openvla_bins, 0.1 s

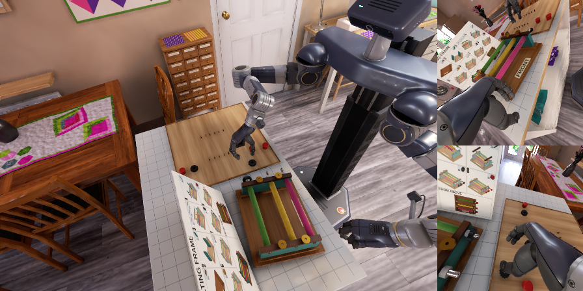R 112 38 926, 27 83 50, -96 21 17, 46, tips 15 16 125, 24 77 126, 7 77 125, -10 40 66, -21 39 60. L 434 291 686, 10 64 76, 93 21 -30, 32, tips 15 -23 124, 24 -70 125, 6 -70 125, -10 -40 66, -21 -39 59. Base. Camera 1715, -10 -64 -76

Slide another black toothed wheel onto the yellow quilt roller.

133 127 132 139 118 128 122 128 128 128 128 128 128 128 128 128 128 128 128 128 128 128 128 128 128 128 128 128 85 128 128 128 128 128 128 128 128 128 128 128 128 128 128 128 128 128 128
